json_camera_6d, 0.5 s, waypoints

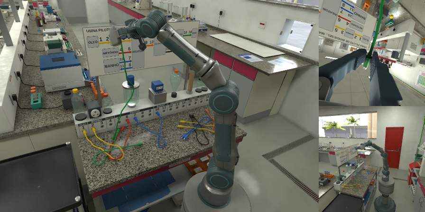R -186 -313 912, -66 -8 74, -71 37 -60, 15. Base. Camera 962, 4 -83 -55
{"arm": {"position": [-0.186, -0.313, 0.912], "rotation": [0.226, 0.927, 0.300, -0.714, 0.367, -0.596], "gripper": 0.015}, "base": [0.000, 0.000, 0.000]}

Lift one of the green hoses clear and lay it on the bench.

{"arm": {"position": [-0.186, -0.313, 0.913], "rotation": [0.227, 0.927, 0.299, -0.714, 0.368, -0.596], "gripper": 0.000}, "base": [0.000, 0.000, 0.000]}
